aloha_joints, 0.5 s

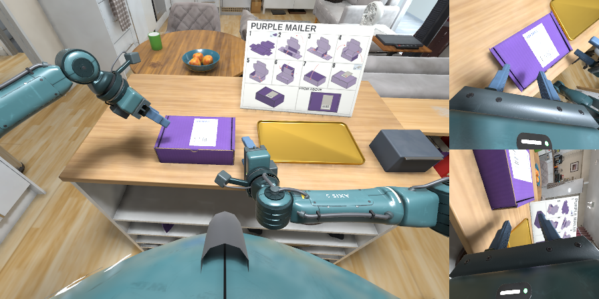R joints 51 34 -93 121 -21 -80 0, 471 -58 947, 93 14 -34, 33 5 94, 57. L joints 64 49 -61 94 88 -68 -11, 545 179 1001, 26 -50 -83, -76 -63 14, 58. Torso joints 441. Base. Head 0 49. Camera 108 0 1367, 66 0 -75, 0 -100 0
[1.112, 0.862, -1.060, 1.632, 1.538, -1.191, -0.195, 0.53, 0.891, 0.595, -1.615, 2.117, -0.366, -1.394, 0.006, 0.52, 0.441, 0.000, 0.000, 0.000, 0.001, 0.849]

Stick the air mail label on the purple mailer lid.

[1.117, 0.911, -1.002, 1.462, 1.639, -1.259, -0.416, 0.73, 0.980, 0.806, -1.523, 2.226, -0.059, -1.282, -0.091, 0.72, 0.441, 0.000, 0.000, 0.000, 0.003, 0.849]
